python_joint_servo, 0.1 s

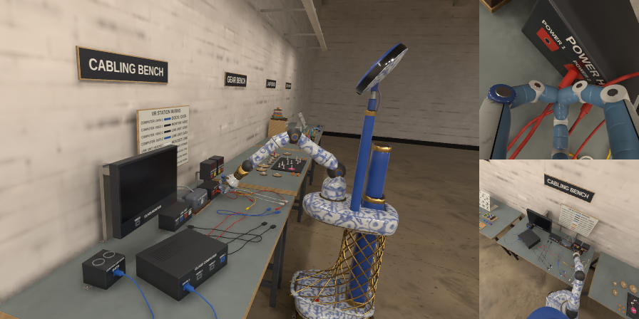R joints -17 49 -1 86 123 -13 -41, 732 150 42, 64 -1 -77, 27 -94 23, 0, tips 0 -8 134, 5 3 132, -6 6 135. Torso joints 529. Base. Camera 107 1796 702, 29 -93 -24, -95 -31 6
arm.servo_j([-0.298, 0.847, -0.013, 1.501, 2.145, -0.219, -0.714])
arm.gripper.move(0.000)
arm.move_thumb(0.000, -0.008, 0.134)
arm.move_index(0.005, 0.003, 0.132)
arm.move_middle(-0.006, 0.006, 0.135)
torso.move(0.529)
base.move(0.000, 0.000, 0.000)

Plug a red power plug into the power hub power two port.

arm.servo_j([-0.296, 0.844, -0.008, 1.500, 2.146, -0.223, -0.717])
arm.gripper.move(0.019)
arm.move_thumb(0.000, -0.020, 0.133)
arm.move_index(0.017, 0.010, 0.132)
arm.move_middle(-0.017, 0.010, 0.132)
